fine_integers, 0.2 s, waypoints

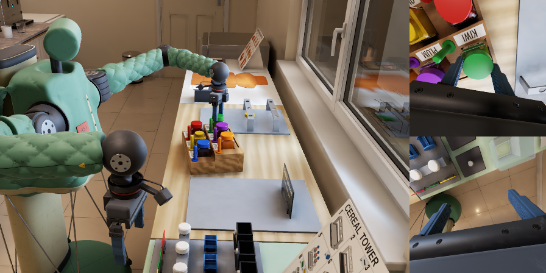R 564 -686 292, 0 0 -100, 0 -100 0, 110. L 606 384 146, 1 0 -100, 28 96 0, 53. Base. Camera 825 -1337 860, -14 89 -43, 99 17 2
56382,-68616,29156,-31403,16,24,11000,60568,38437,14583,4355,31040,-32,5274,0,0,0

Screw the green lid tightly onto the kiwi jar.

56384,-68604,29164,-31415,19,27,11000,60518,38479,14583,5054,31031,66,4184,-3,1,-1
